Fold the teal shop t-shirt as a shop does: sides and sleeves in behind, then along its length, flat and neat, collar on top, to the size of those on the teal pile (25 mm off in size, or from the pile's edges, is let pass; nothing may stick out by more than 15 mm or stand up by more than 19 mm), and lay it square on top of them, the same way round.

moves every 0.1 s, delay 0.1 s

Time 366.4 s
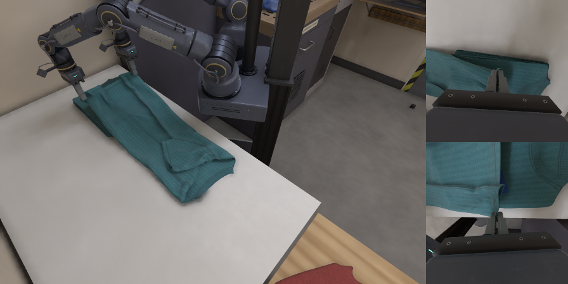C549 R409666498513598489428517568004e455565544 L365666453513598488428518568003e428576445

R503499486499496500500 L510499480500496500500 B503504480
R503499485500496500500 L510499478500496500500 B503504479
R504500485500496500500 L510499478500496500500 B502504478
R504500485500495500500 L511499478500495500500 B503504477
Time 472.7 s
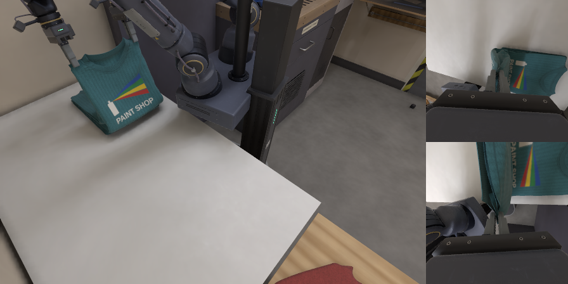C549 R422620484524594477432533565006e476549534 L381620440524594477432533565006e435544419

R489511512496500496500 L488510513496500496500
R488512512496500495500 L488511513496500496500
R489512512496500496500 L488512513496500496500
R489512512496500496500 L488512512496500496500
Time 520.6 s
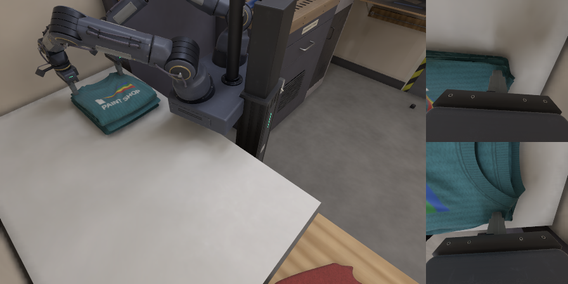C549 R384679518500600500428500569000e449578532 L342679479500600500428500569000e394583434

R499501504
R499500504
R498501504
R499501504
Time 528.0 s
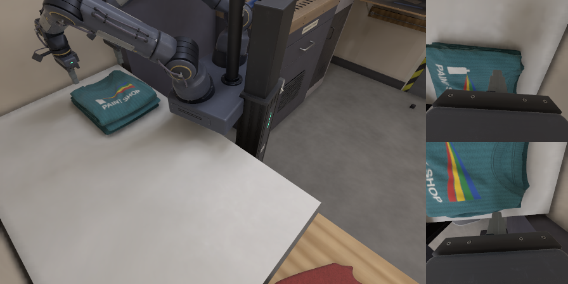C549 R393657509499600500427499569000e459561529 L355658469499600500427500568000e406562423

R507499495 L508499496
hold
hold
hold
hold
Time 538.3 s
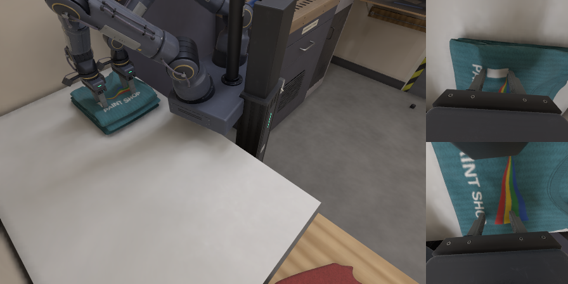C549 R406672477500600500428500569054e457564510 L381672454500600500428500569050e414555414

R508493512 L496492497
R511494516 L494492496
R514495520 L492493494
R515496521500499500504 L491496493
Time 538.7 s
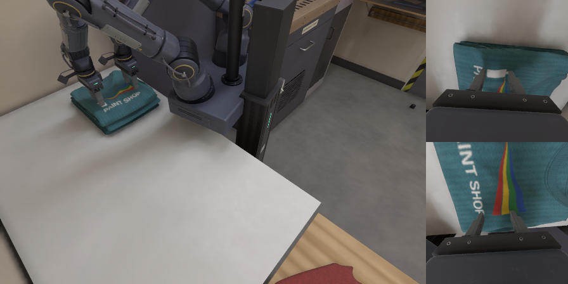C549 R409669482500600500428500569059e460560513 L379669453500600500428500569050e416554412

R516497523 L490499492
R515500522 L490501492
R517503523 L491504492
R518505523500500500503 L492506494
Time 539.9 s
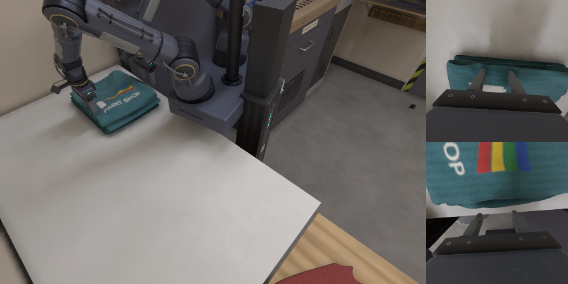C549 R422678501500600500427500569066e463555524 L372677448500600500428500569050e411560411

R501507500 L502503500
R501506500 L501503500
R500504500
R500502500 L501502501
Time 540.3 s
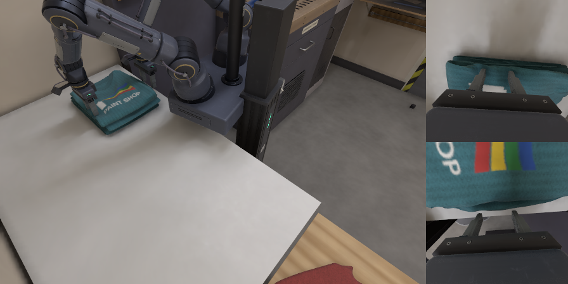C549 R422681500500600500427500569066e461557523 L372678448500600500428500569050e410561411

hold
R501500500
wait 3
L502501500501499500500
hold
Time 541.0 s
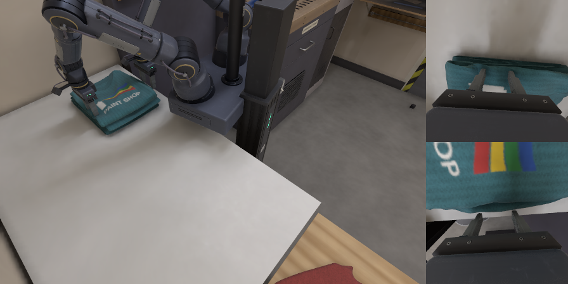C549 R422682500500600500427500569066e460558523 L372678448500600500428500569050e410561411

L501502501500500500500
L501502501
L502502500
R501499500 L502503500
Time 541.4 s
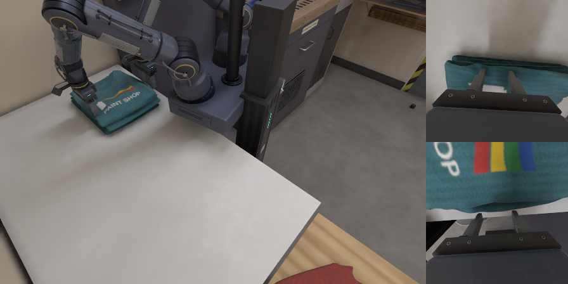C549 R422682500500600500427500569066e460558523 L372678448500600500427500569050e410562411

hold
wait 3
L501503500
R500499499
R498499497
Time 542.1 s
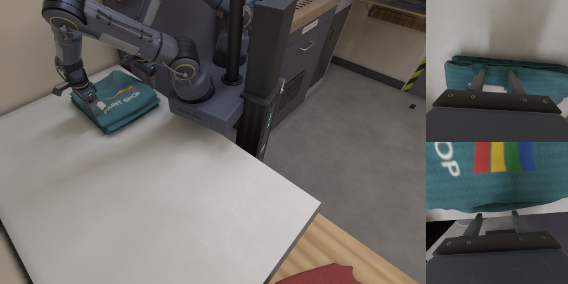C549 R422682500500600500427500569066e460558523 L372679448500600500427500569050e410562411

R498499496
R498499496 L502503500
R497499496
R497499496
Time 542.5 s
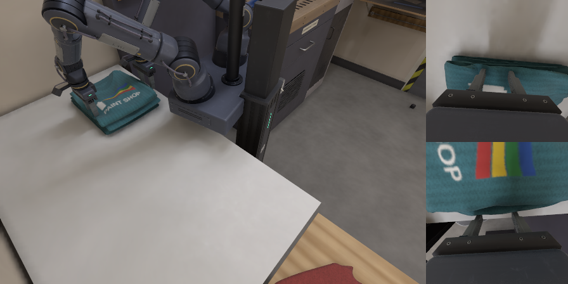C549 R421681499500600500427500569066e460559522 L372679448500600500427500569050e410562411

R497498496
R497498496
R497499496
R497499496
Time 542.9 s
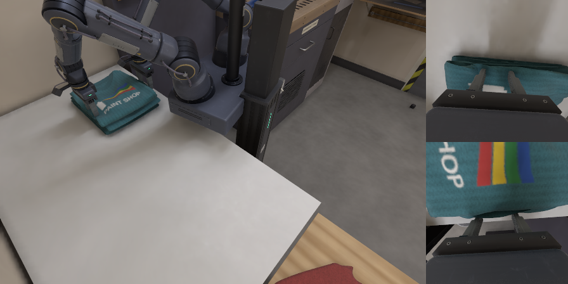C549 R419681497500600500427500569066e459559521 L372679448500600500427500569050e410562411

R497499496
R497499496
R498499497
R499499498
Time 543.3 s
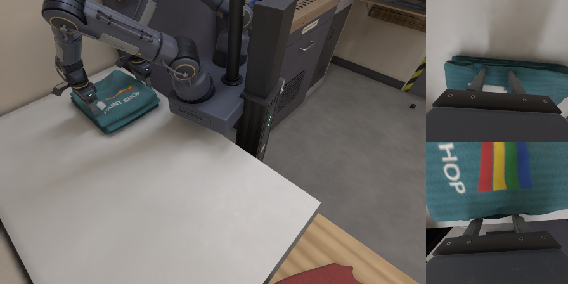C549 R417681495500600500427500569066e459560520 L372679448500600500427500569050e410562411

R500499499
hold
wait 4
R500499501
hold
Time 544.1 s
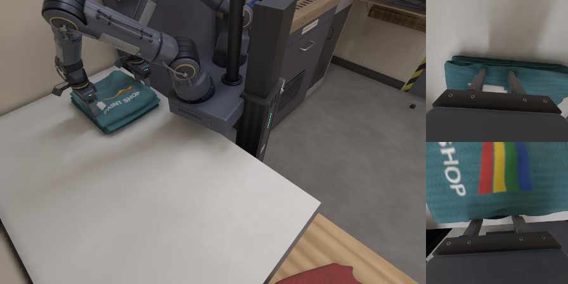C549 R417681495500600500427500569066e459560520 L372679448500600500427500569050e410562411

hold
hold
R503499501 L502499500
R504499503501501500500 L502495500
R505498504 L502491500
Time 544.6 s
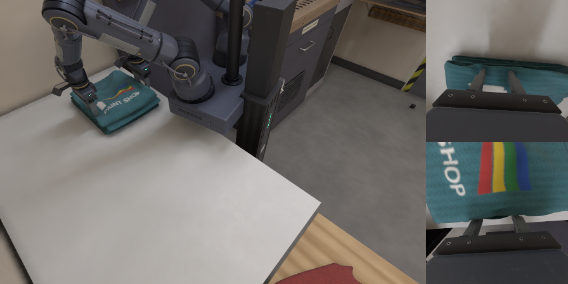C549 R417681495500600500427500569066e459560520 L372678448500600500427500569050e410561411

R506497503 L502488500
R505495503 L502487501
R503493502500500500496 L502487500500500500497
R502487502 L503488499
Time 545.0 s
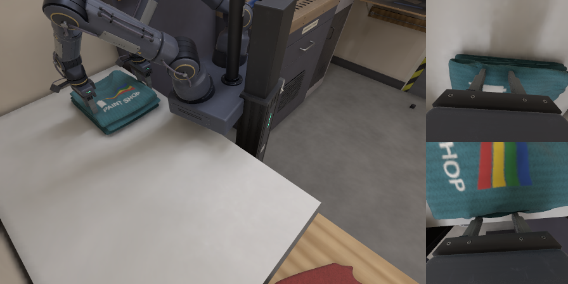C549 R418680496500600501428499569066e460559520 L372674448500600500427500569050e412559411

R502480501500500500491 L504488496500500500496
R501478500 L508489492
R500481498500500500495 L512491489
R497484496 L513493488
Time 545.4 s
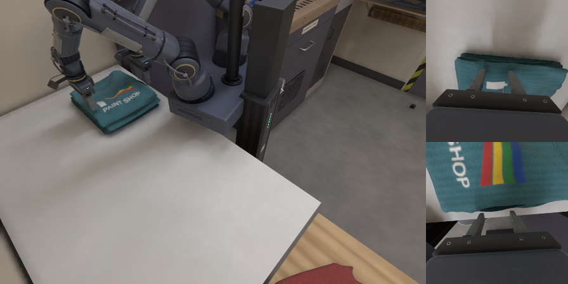C549 R419673497500600501428499569057e463554522 L374670446500600500427500569050e416556409

R496488494500500500496 L513496488
R495492494 L513498489499500500494
R496496495500500500497 L511499489499500500492
R497500495 L511501491500500500500
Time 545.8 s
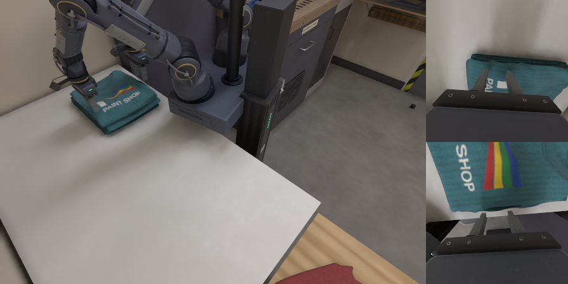C549 R416667494500600501428499569048e465553522 L379668440500600500427500569040e421552407

R497501495 L510502491
R498502496 L509502492
R499502498 L508502494
R499501499 L505501497
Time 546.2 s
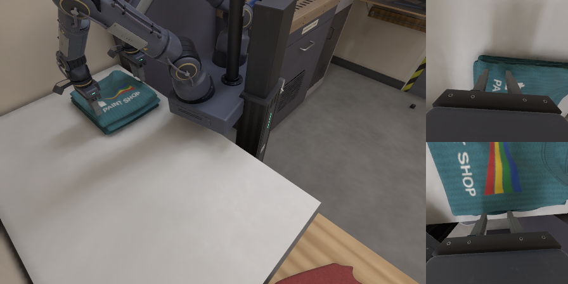C549 R415668492500600501428499569045e464554520 L382669436500600500427500569038e423550406

L502500499500500500497
hold
hold
hold
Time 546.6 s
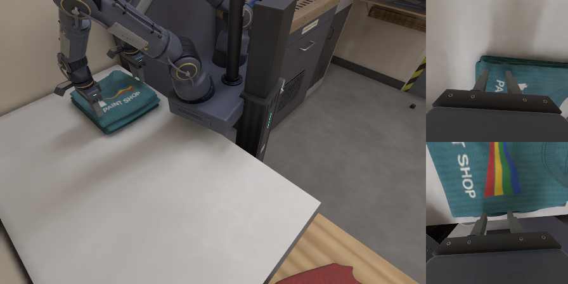C549 R414668492500600501428499569045e463555520 L383669436500600500427500569038e424550405

hold
hold
R501503500499500500500 L499502502
R501507500 L496505505
R501510500 L494508506
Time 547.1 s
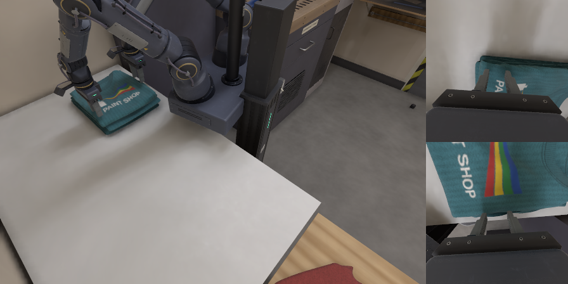C549 R414669492500600500428500569045e463555520 L383670436500600500427500569035e423551405

R501512500 L495509505
R501512500 L498510504
R501512501 L500510502
R501510501499500501497 L501509501
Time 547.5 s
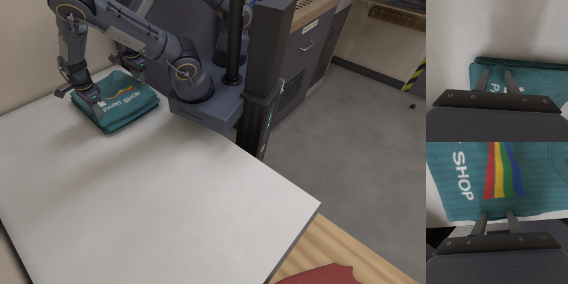C549 R414674492500600500428500569045e461558519 L381674438500600500427500569035e419554406

R501507500 L501508500
R501504500
R501502500500500500490
R502500501
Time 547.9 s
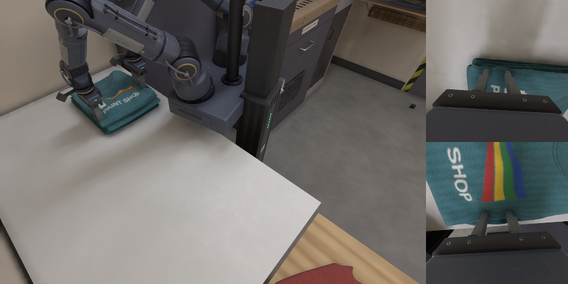C549 R414677492500600499428500569042e459560519 L381677438500600500427500569035e417556407

R502499501500500500510
hold
hold
hold
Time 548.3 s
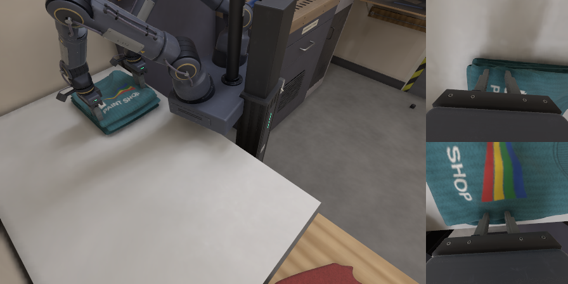C549 R414677492500600499428500569034e459560519 L381677438500600500427500569035e417556407

R501500500
R501502500501500500500 L501502501
R501504500 L501503501
R501505500 L501503500
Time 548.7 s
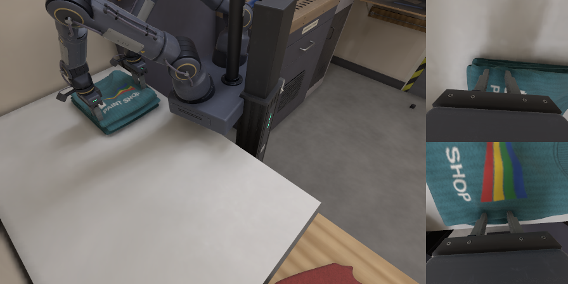C549 R414678492500600500428500569044e459560519 L381677438500600500427500569035e416556407

R501505500 L501502500
R501505500 L501502500
R501504500 L501503500
R501504501 L501503500499501500500
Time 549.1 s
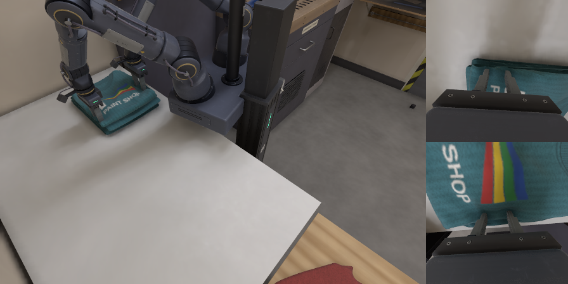C549 R414679492500600500428500569044e458561518 L381678438500600500427500569035e416557407

hold
R501504500
hold
hold
hold
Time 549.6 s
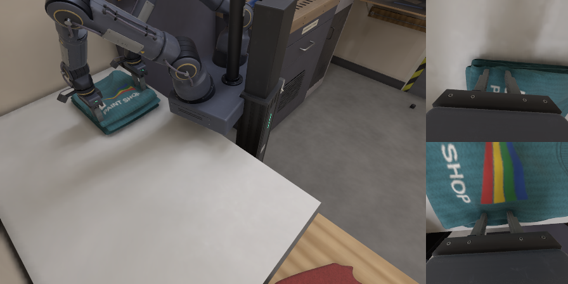C549 R414679492500600500428500569044e458561518 L381679438500600500428500569035e415557407

L502502500
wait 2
R501500501 L501499500500500500500
R501493500 L501494500
R502488500 L502489500
R502485500500500500494 L502486500500500500494
R506486496 L504486498
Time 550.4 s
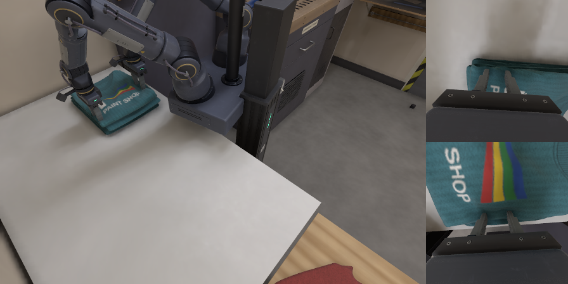C549 R414677492500600500428500569044e459560519 L381677438500600500428500569035e417556407

R511487491500499500487 L506487495500500500490
R515490487 L509490493500499500493
R516495486500500500492 L510494491500500501490
R516501485 L510501491
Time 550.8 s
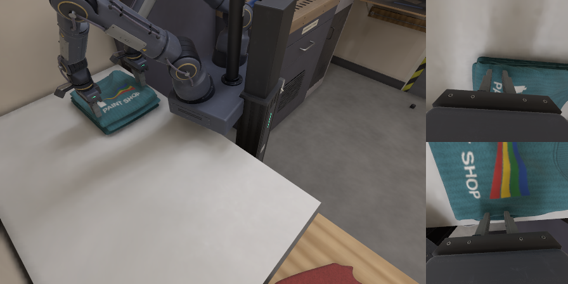C549 R417672488500600500427500569031e463556517 L383672436500600500428500569022e421552406

R516505485 L509506491500500500500
R513509489 L508510494
R509510494 L505511497
R504511498500500500497 L502510499
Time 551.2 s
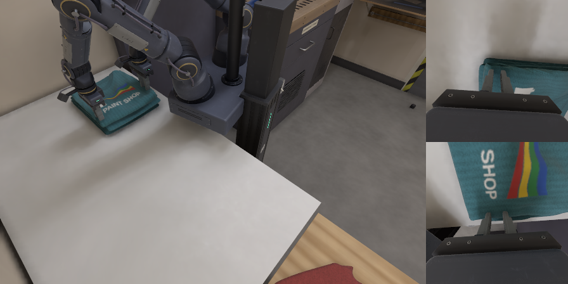C549 R423674482500600500427500569026e464555513 L386674432500600500428500569015e423552404

R502512500 L501510500500500500497
R501509500 L501507501
hold
hold
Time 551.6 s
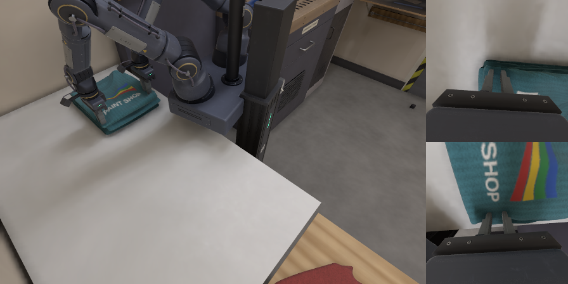C549 R424678482500600500427500569023e462557511 L386678432500600500428500569013e420554405

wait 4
L501500500
hold
R501501501 L501501499500499501500
R501503501 L501503500
R501504500 L501503500
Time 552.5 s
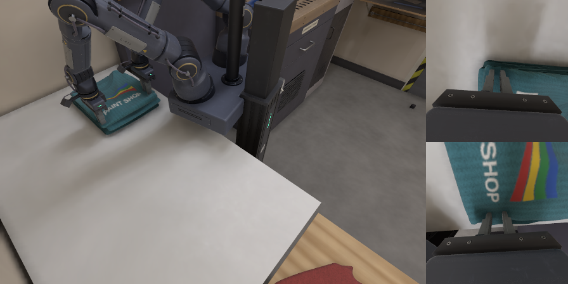C549 R424679482500600500427500569023e462558511 L386678432499600500427499568012e420554405

L501503500
R502503501
R502504501 L501503501
hold
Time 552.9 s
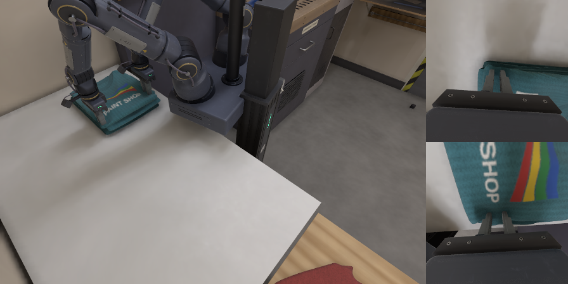C549 R424679482500600500427500569023e462558511 L386679432499600500427499568012e419555405

hold
R501497501 L501496500
R501490501500500500497 L501490500
R502486500500500500496 L502486501
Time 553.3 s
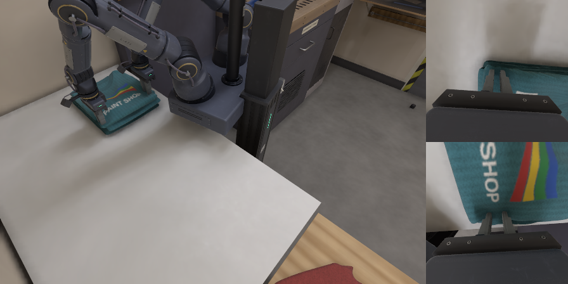C549 R424678482500600500427500569023e462558511 L386678432500600500427500568012e420554405

R504484498500500500492 L503483503500500500504
R508485492 L508484508
R512488487499500500495 L512488514499501499507
R514495485 L515496516
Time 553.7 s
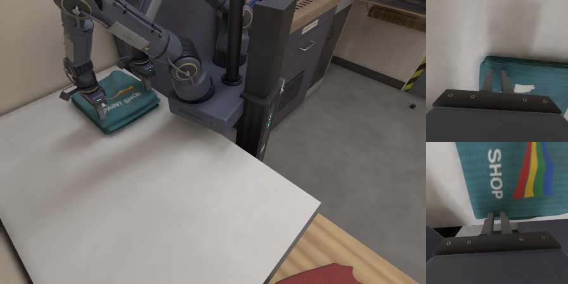C549 R426672480500600500427500569009e465554511 L388672434500600500427500569019e424550405

R514503485500500500500 L515503516
R510509489 L511509512
R507512493 L507512508
R504513497 L504513504
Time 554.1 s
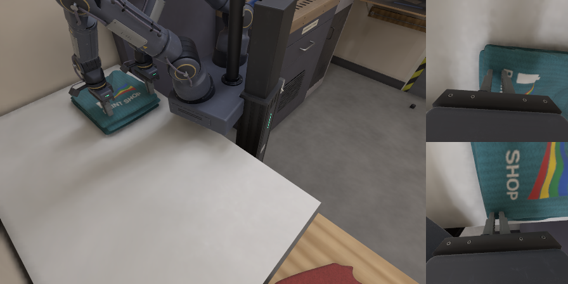C549 R430674474500600500427500569009e466553507 L393674440500600499428501569019e423550409

R502512499500500500497 L503511501
R501507500 L502507500
hold
R501500501500500500507
